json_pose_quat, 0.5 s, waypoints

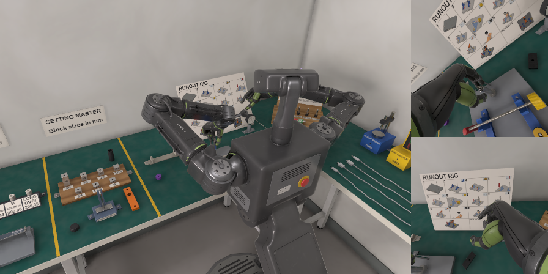R 501 -228 202, 17 62 -76, 96 -27 0, 33, tips 15 14 124, 15 80 126, 6 43 74, -10 40 66, -21 39 59. L 407 1 111, 0 0 -100, -100 0 0, 22, tips 15 -28 124, 24 -65 125, 6 -65 125, -10 -41 66, -21 -39 60. Base. Camera -510 584 882, 71 -41 -57, -49 -87 2
{"right": {"position": [0.501, -0.228, 0.202], "rotation": [0.208, -0.747, -0.569, -0.274], "gripper": 0.033, "thumb": [0.015, 0.014, 0.124], "index": [0.015, 0.080, 0.126], "middle": [0.006, 0.043, 0.074], "ring": [-0.010, 0.040, 0.066], "little": [-0.021, 0.039, 0.059]}, "left": {"position": [0.407, 0.001, 0.111], "rotation": [0.000, 0.706, -0.708, 0.000], "gripper": 0.022, "thumb": [0.015, -0.028, 0.124], "index": [0.024, -0.065, 0.125], "middle": [0.006, -0.065, 0.125], "ring": [-0.010, -0.041, 0.066], "little": [-0.021, -0.039, 0.060]}, "base": [0.000, 0.000, 0.000]}

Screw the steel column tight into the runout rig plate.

{"right": {"position": [0.501, -0.229, 0.201], "index": [0.015, 0.080, 0.125]}, "left": {"position": [0.407, 0.000, 0.111], "rotation": [0.000, 0.705, -0.709, -0.002], "gripper": 0.006, "thumb": [0.015, -0.037, 0.125], "index": [0.024, -0.058, 0.125], "middle": [0.006, -0.058, 0.125], "little": [-0.021, -0.039, 0.059]}}
